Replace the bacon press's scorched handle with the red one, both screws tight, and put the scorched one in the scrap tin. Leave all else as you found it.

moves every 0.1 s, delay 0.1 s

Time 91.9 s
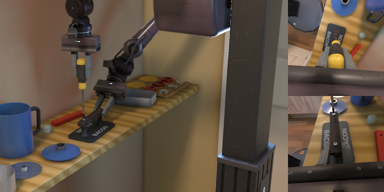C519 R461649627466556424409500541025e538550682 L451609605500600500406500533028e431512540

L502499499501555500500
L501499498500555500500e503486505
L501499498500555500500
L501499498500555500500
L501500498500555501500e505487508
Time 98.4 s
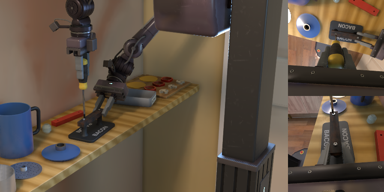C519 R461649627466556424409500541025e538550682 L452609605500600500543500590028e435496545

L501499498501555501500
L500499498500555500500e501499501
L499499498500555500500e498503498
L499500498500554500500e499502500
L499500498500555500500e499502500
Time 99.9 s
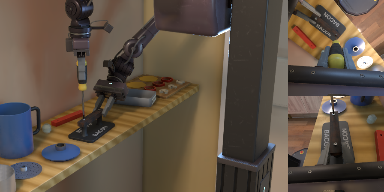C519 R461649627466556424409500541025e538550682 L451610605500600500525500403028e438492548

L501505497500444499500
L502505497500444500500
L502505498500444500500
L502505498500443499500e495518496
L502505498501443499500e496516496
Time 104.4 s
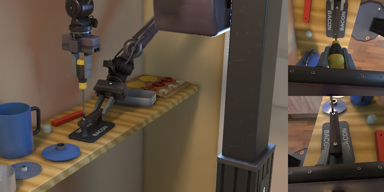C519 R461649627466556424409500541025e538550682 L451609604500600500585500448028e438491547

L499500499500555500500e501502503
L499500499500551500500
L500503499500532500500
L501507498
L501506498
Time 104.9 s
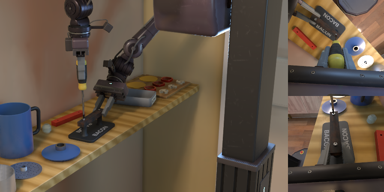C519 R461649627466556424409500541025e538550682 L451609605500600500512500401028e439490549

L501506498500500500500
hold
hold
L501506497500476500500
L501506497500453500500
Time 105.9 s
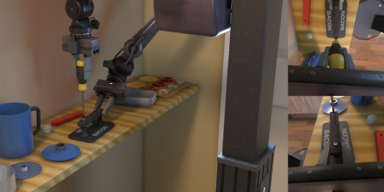C519 R461649627466556424409500541025e538550682 L451610605500600500592500460028e434499545

L501505498500444499500
L501505498500444499500e496518496
L502505498500444500500e497514497
L502505498500444500500
L501505498500444500500
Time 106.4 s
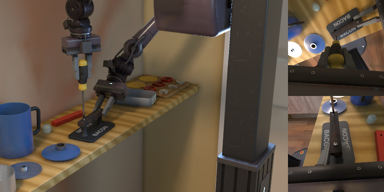C519 R461649627466556424409500541025e538550682 L452610605500600500581500559028e432506542

L501505498500444500500
L501505498500444500500
Re498500499 L500505499500444500500e499515497
L500505499500444500500e499505500
L500505498500444500500e499502500
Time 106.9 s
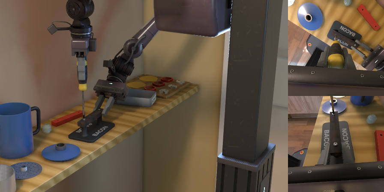C519 R461649627466556424409500541025e538550682 L452610605500600500490500599028e431514540

Re498500499 L500505498501445500500e500502500
L500505498500444500500e499503500
L500505498500444500500e500505500
L500505498500444500500e500502501
L500505498500445500500e499505499
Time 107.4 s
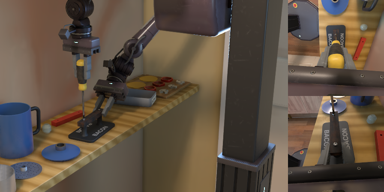C519 R461649627466556424409500541025e538550682 L451610605500600500409500542028e431514540

L499505498500444500500e499502500
L500505497500444500500e499503499
L500505497501444500500e499509496
L500505497500448500500e499515497
L500505497500467499500e499510498
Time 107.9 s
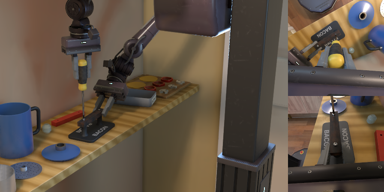C519 R461649627466556424409500541025e538550682 L451610605500600500417500444028e431515539

hold
hold
L501505498500499500500
hold
hold
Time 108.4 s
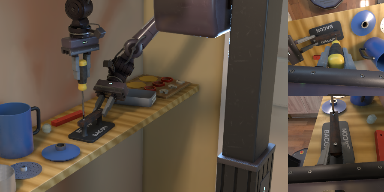C519 R461649627466556424409500541025e538550682 L451610605500600500429500429028e431516539

L501503497
L501501497
L501499498
L501496498e499493501
L501491498e500487501
L501488499e501486502
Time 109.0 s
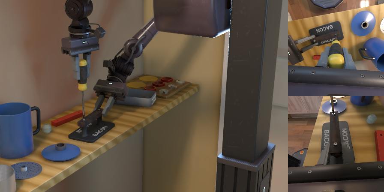C519 R461649627466556424409500541025e538550682 L451609605500600500430500429028e431515539

L503489504500502500500e502489506
L506490511500505500500e504487513
L511491521500508500500e509485526
L515492531500511500500e513489535
L518496537501512500500e517497540
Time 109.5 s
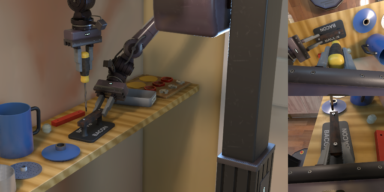C519 R461649627466556424409500541025e538550682 L453604610500600500425500434028e433508545

L518499537501512501500
L514501528501509501500
L509501516500509500500
L504500506500524500500
L501499501501541500500e506488506
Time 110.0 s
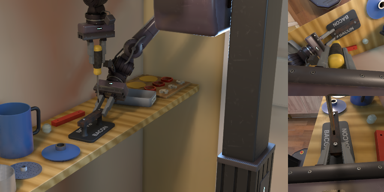C519 R461649627466556424409500541025e538550682 L461603627500600500413500451028e441507562

L501499499501549500500
L501499498500551500500
L501499498500551500500
L501499498500550500500
L501499498500550500500
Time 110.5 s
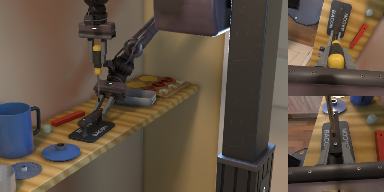C519 R461649627466556424409500541025e538550682 L462603628500600500407500537028e443500564

L501499498500551500500
L501499498501551500500
L502500498501550500500e510485506
L501499498500550501500
L500499498500551501500
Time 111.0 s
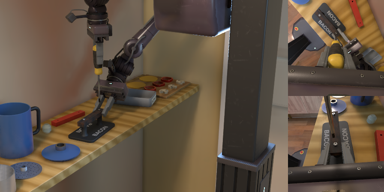C519 R461649627466556424409500541025e538550682 L462604628500600500477500597028e447493566

L500499497500551500500
L500499497500550500500e506494503
L500499497500550500500e503498502
L500499498500551500500e500501500
L500499498501551500500e498504500
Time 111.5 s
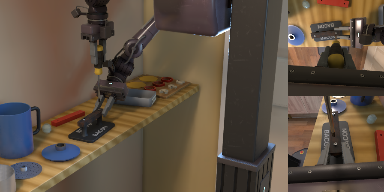C519 R461649627466556424409500541025e538550682 L462603627500600500567500575028e452487568

L500499498500551500500e500501501
L500499498500551500500e501501502
L500499499500551500500e500502501
L500499498500550500500e499502500
L500499498500550500500e500501501
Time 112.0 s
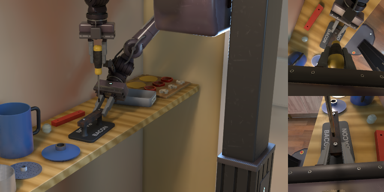C519 R461649627466556424409500541025e538550682 L462603627500600500599500487028e451487567

L500499498500551500500e500501501
L500499499500548500500
L500499499500529499500e503499502
L500499498500510500500
hold
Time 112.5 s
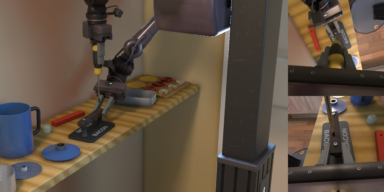C519 R461649627466556424409500541025e538550682 L461603627500600500558500418028e452486568

hold
L500510499e495514503
L499520500e491525505
L499519499e492523504
L500512499500497500500e493519501
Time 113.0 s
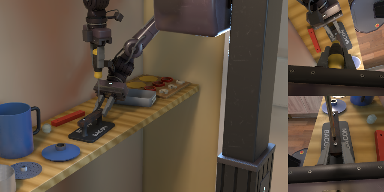C519 R461649627466556424409500541025e538550682 L461608627500600500557500418028e450491568

L501506498500479500500e490521497
L501504497501460500500e488521494
L501504497501451500500
L501503498500449500500
L501503498500449500500
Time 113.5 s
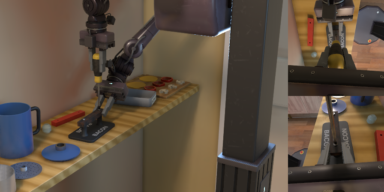C519 R461649627466556424409500541025e538550682 L461610627500600500589500454028e445500566

L501503498500449500500
L501503498500449500500e496516498
L500503498501449500500e497512498
L500503498501449500500
L501503499500449500500
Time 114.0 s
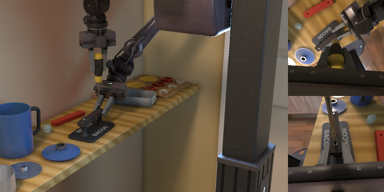C519 R461649627466556424409500541025e538550682 L462610627500600500589500546028e442508564

L500503499500449500500
L500503499500449500500e500509500
L500503499500449500500e500503501
L500503499500449500500e501504501
R501499499 L500503499500449501500e501501502
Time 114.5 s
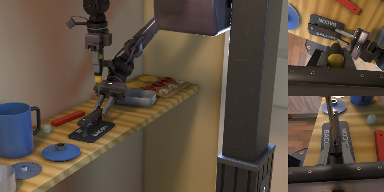C519 R461649627466556424409500541025e538550682 L462610628501600500513500599028e441513563

L500503499500449500500e500502501
L500503499500449500500e502500502
L500503499500449500500e500501501
L500503498500449501500e500502501
L499503498500449500500e500503500
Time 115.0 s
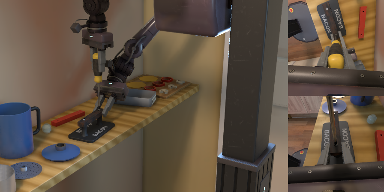C519 R461649627466556424409500541025e538550682 L462610628500600500426500567028e441513563

L499504498500449500500e501503501
L499503498500452500500e500505500
L500499498500470501500
L500495498500493500500e500505499
L500494498500521500500e500498500
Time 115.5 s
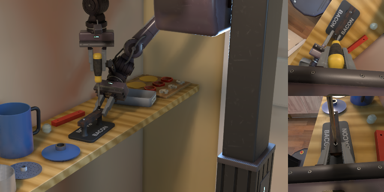C519 R461649627466556424409500541025e538550682 L461610628500600500400500491028e440514562

L501496498500544501500e503489504
L503498499501554501500e505485506
L503498499501555500500
L501499498500554500500
L500499498500555500500e506483505
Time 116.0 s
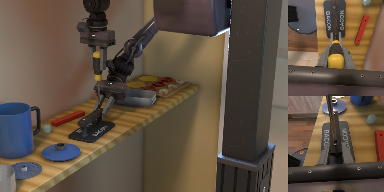C519 R461649627466556424409500541025e538550682 L462609628500600500421500561028e441509563

L501499498500555500500
L501499498500555500500
L501499497500555500500e509482506
L501499497501555500500
L501499498501555500500
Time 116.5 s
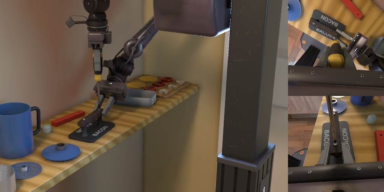C519 R461649627466556424409500541025e538550682 L462609628500600500514500599028e445499566

L500499498500555500500
L499499498500554500500
L500499497500554500500e505494503
L500499497501555500500e500500500
L500499498501555500500e499502500
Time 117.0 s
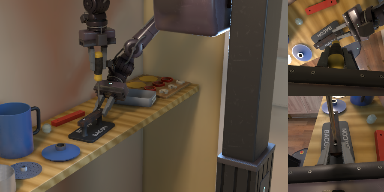C519 R461649627466556424409500541025e538550682 L462609628500600500592500538028e450492569

L499499498500555500500e501501502
L499499498500555500500e500502501
L500499499500555500500e500503501
L500499499500555500500e498504500
L500499499501555500500e499503501
